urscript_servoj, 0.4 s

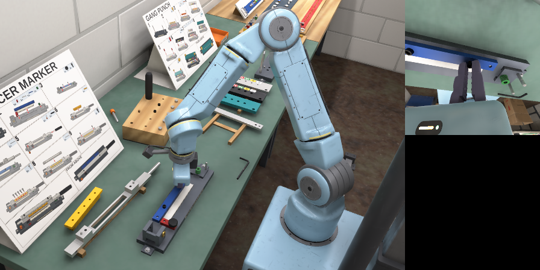R joints 27 33 58 127 -56 50 -160, 425 116 902, 0 0 -100, 47 -88 0, 8. Torso joints 474. Base. Camera 85 862 1717, 28 -73 -62, -90 -42 9
servoj([0.4760, 0.5782, 1.0151, 2.2234, -0.9801, 0.8668, -2.7976])
rq_move(226)
set_torso([0.474])
set_base([0.000, 0.000, 0.0000])

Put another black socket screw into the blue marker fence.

servoj([0.3817, 0.5009, 0.8669, 2.2341, -0.8350, 0.7803, -2.1720])
rq_move(254)
set_base([0.000, 0.000, -0.0001])
